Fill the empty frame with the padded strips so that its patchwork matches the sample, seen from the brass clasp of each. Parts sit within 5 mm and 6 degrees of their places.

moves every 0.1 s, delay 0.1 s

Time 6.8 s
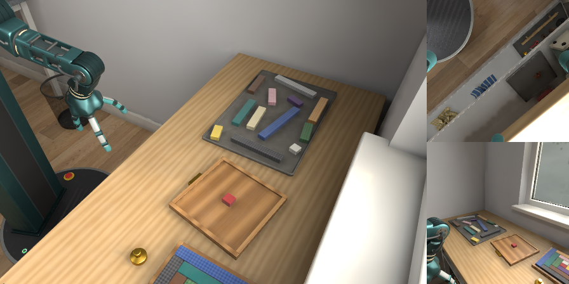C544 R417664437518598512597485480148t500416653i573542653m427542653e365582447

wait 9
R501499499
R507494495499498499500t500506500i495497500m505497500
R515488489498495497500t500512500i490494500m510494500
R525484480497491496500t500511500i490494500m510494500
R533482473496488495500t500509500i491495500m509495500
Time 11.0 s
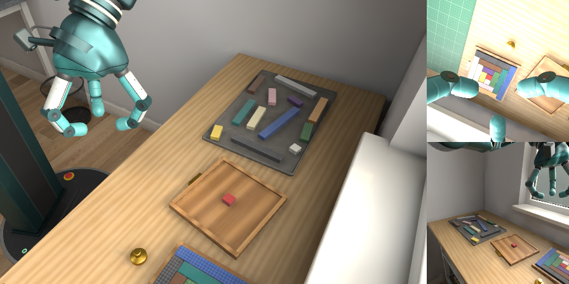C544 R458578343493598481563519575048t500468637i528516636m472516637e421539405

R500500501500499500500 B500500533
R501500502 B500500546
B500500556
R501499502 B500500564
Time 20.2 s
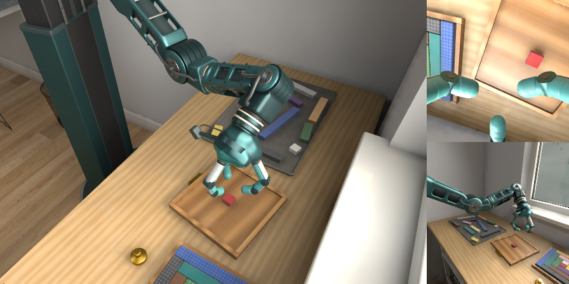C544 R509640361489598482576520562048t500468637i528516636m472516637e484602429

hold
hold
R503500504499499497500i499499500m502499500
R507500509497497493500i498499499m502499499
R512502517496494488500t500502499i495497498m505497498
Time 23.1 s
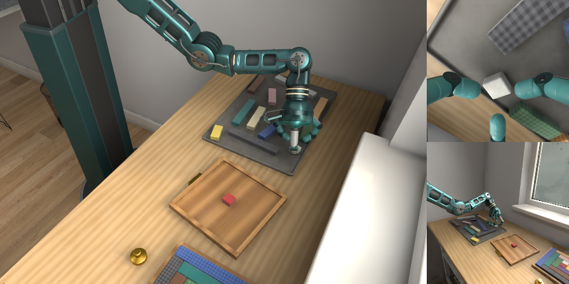C544 R562667420516598492529503596042t500471636i525515636m474515636e495613462

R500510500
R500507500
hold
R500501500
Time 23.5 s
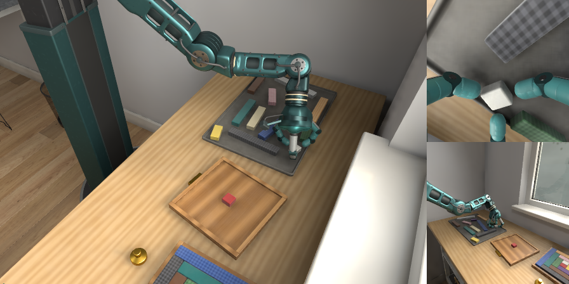C544 R562671420515598492529503596042t500471636i525515636m474515636e495613461

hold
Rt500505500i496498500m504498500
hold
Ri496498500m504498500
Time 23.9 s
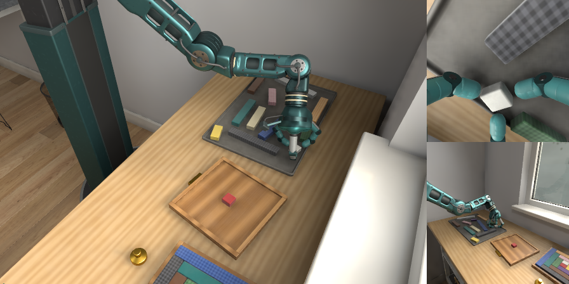C544 R562671420516598492529503596041t500472636i525514636m475514636e495613462

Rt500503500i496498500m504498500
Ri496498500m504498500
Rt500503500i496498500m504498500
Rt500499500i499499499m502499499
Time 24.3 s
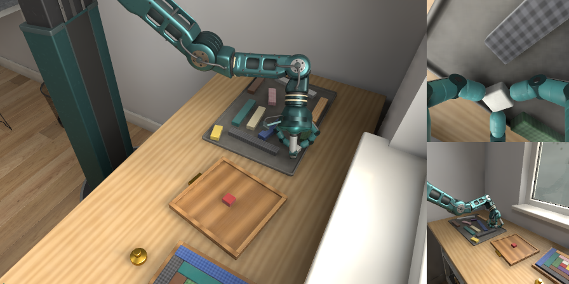C544 R562671420516598492529503596031t500476636i520511636m479512637e495613462

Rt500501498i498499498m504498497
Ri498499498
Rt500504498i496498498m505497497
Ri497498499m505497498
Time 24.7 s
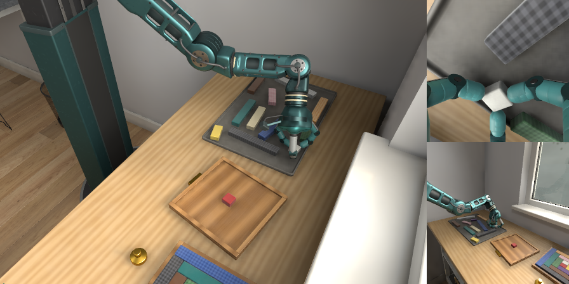C544 R562671420516598492529503596029t500475636i518510635m480511636e495613462

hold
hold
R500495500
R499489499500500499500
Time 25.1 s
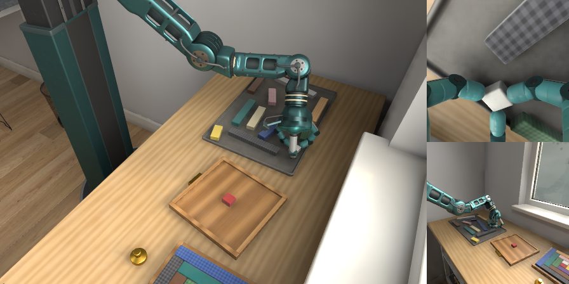C544 R562671420516598492529503596029t500476636i517510635m480511637e495613462

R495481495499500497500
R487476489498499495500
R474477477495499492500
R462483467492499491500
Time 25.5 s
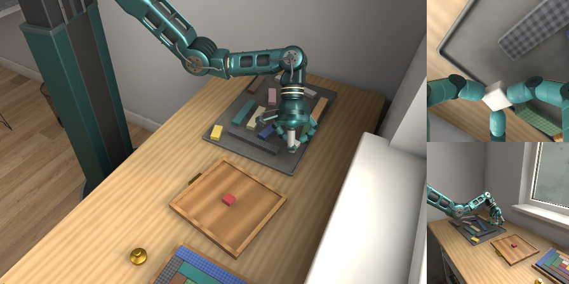C544 R558662416522597490529504596029t500476636i517510635m480511637e491617461

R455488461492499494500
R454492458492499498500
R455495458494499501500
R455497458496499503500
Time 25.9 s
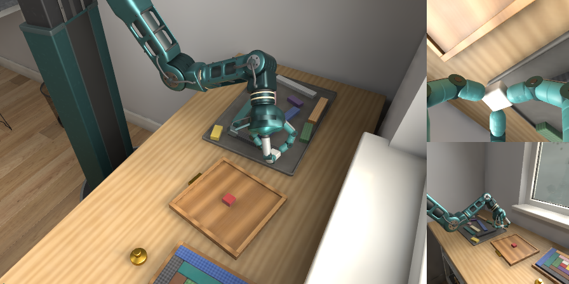C544 R539657399529594479528512595029t500476636i517510635m480511637e476629459

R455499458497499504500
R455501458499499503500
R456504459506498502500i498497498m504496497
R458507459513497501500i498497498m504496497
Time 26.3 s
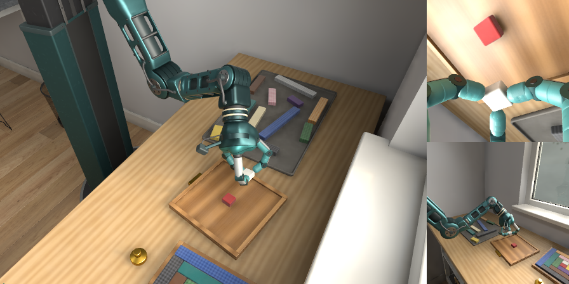C544 R520657381525594479525515596029t500476636i517510635m480511637e466632453

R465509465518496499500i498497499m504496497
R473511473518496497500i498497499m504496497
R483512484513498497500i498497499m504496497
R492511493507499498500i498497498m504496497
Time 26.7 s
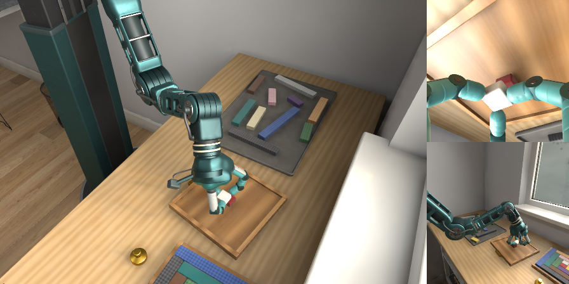C544 R506662368528596504520490598029t500476636i517510636m480511637e461626438

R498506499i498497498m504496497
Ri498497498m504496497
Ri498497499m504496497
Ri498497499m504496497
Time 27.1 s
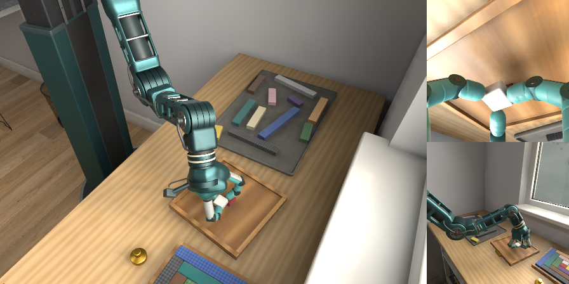C544 R505664368529595508519486597029t500476636i517510635m480511637e460625435

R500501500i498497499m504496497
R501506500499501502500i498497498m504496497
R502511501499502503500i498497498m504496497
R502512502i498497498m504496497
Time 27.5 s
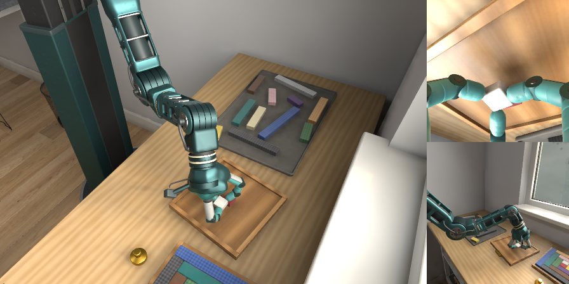C544 R505666368527596507520487597029t500476636i517510636m480511637e460625436

R502510502i499497498m504496497
R501506501i499497498m504496497
R500503500t500503499i499498499m503497498
Rt500501500i500499500m501499500
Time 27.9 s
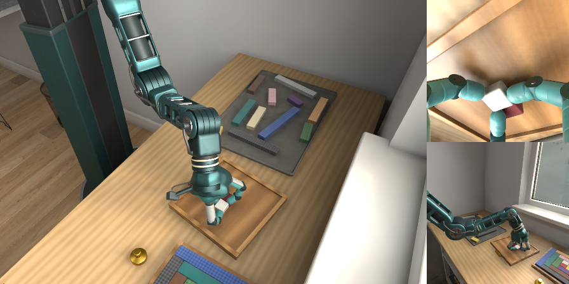C544 R506669368526596506521488597029t500476636i517510635m480512636e461626437

Rt500499500i500500501m500500501
Ri501501500m499501500
Rt500498500i502501500m498501500
Rt500497500i503502500m497502501
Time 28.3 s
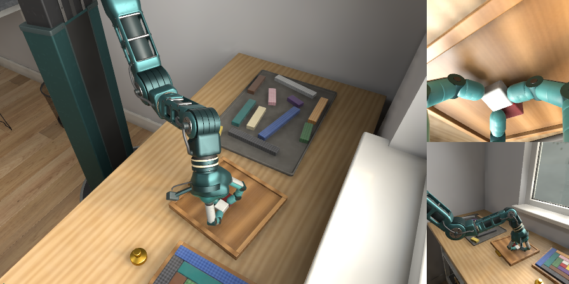C544 R506669368527596506521488597030t500475636i518510636m480512636e460626437

Rt500495500i506504500m494503501
Rt500497500i506503501m493504501
hold
Rm496502501
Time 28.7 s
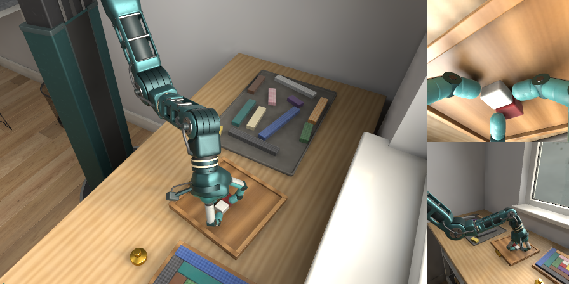C544 R506669368526596506521488597041t500470636i524514636m474515636e460626437

Ri501501500m499501500
Rm501500500
hold
Rm502499500
hold
R500498500t500498500i502501500m499500500
R500492501
R501485503498500500500i502501500
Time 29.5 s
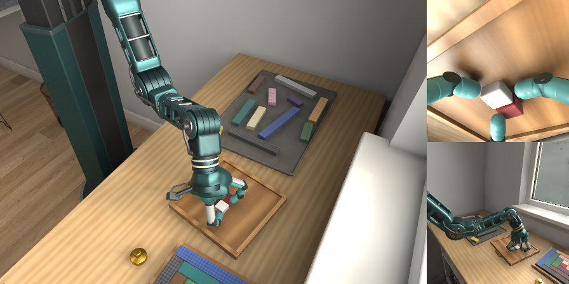C544 R506669368526596506521488597043t500470637i525515636m474515637e461626437

R501481514491499502500
R500481528484497504500
R500484545481494504500
R500487557481491504500
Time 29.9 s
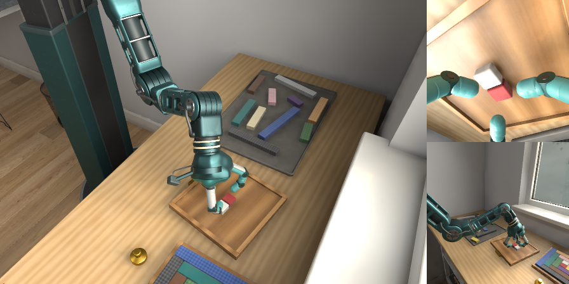C544 R506662374524597495519501598047t500468637i527516636m473516637e460630444

R499491562487489503500
R498494563495488503500
R499498564499488503500
R499500564502487503500
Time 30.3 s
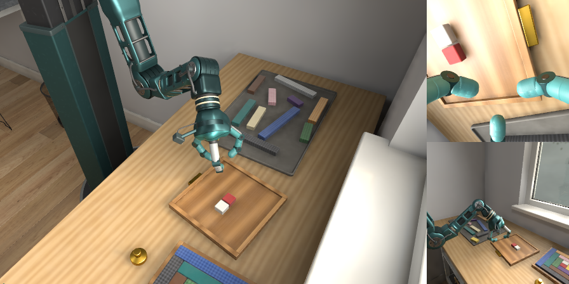C544 R506657399522595479504521598047t500468637i527516636m473516637e452640465

R500503564506487506500
R500506561509487510500
R501510551511489514500
R501513539511492515500
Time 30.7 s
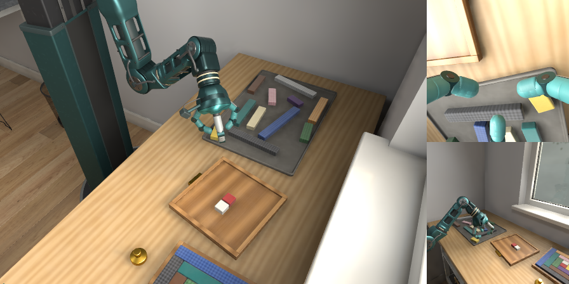C544 R505658426516598488485515598047t500468637i527516636m473516637e446643475

R501514524508495512500
R500513511504497507500
R500508503
hold
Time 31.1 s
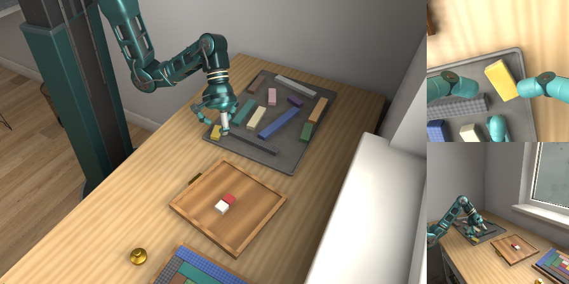C544 R505664437500600499475501597047t500468637i527516636m473516637e449642475

hold
hold
R501506500500501500500
R501512500
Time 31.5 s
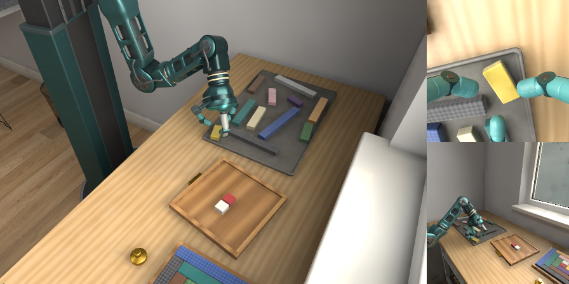C544 R505665437500600500475500597047t500468637i527516636m473516637e449642475

R501513500500501499500
R500510500
R500507500
R500504500
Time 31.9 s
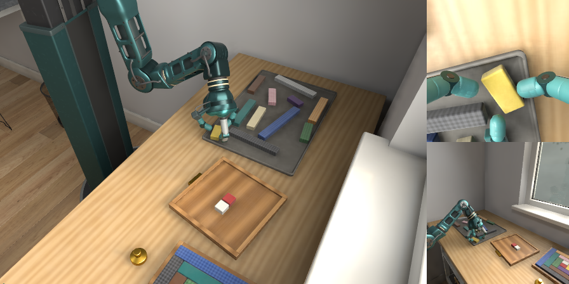C544 R505670437501600500477500597047t500468637i527516636m473516637e447643476

hold
hold
Rt500502500i498499500m503498500
Rt500504500i496498500m505497500
hold
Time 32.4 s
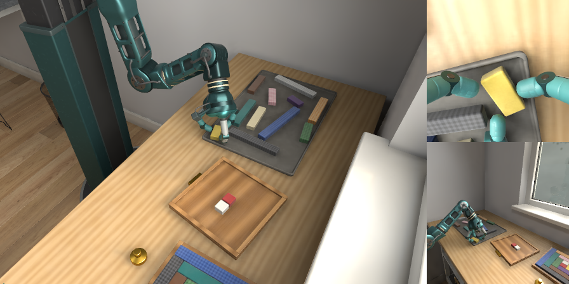C544 R506671437501600500477501597045t500469637i527515636m474515637e446643476

Rt500505500i496498500m505497500
Rt500505500i496498500
Rt500501499i498499499m502499498
Rt500501498i496498497m504498497
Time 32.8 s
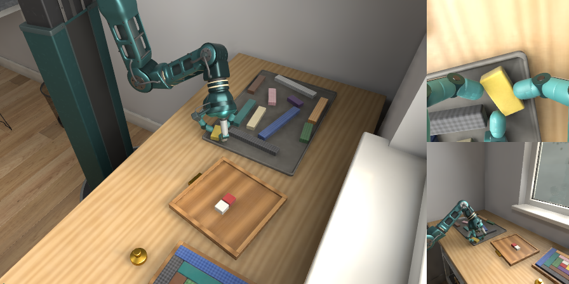C544 R506670437501600500477501597036t500474637i524514637m478513637e446643476

hold
Rt500503499i495497498m505497498
hold
hold
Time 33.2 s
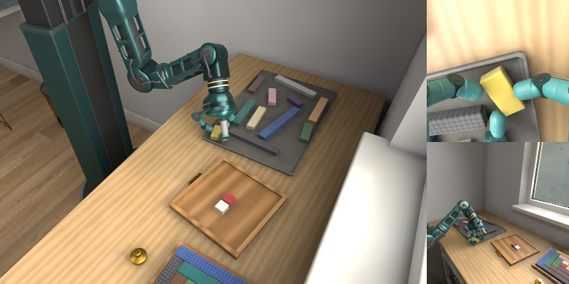C544 R506670437501600500477501597035t500475636i524514636m479512636e446643476

hold
R500495500
R500489499
R500481494498501497500
